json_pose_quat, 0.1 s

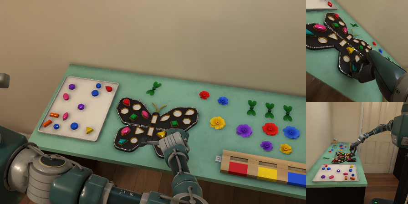R 478 -307 808, 4 1 -100, 95 30 4, 6, tips 15 32 124, 16 63 126, 7 44 65, -10 42 59, -22 41 54. Base. Camera -218 -618 1967, 57 31 -76, 44 -90 -4
{"arm": {"position": [0.478, -0.307, 0.808], "rotation": [0.012, 0.590, 0.807, 0.013], "gripper": 0.006, "thumb": [0.015, 0.032, 0.124], "index": [0.016, 0.063, 0.126], "middle": [0.007, 0.044, 0.065], "ring": [-0.010, 0.042, 0.059], "little": [-0.022, 0.041, 0.054]}, "base": [0.000, 0.000, 0.000]}

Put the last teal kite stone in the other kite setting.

{"arm": {"position": [0.478, -0.306, 0.810], "gripper": 0.011, "thumb": [0.015, 0.028, 0.125], "index": [0.016, 0.066, 0.126], "middle": [0.007, 0.044, 0.066], "ring": [-0.010, 0.041, 0.059]}}
